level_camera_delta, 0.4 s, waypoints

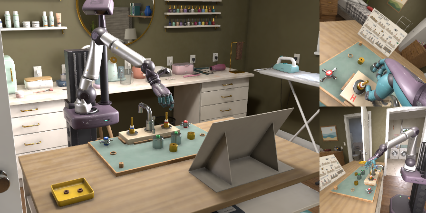R 39 514 1727, 11 99 4, 58 -3 -82, 30, tips 18 17 116, 16 81 120, 6 45 89, -9 40 66, -22 39 59. Base. Camera 674, 0 28 96, 100 -1 0

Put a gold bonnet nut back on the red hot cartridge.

R500500500500500500566t497471507i507525504m500561537r500500500l501500499
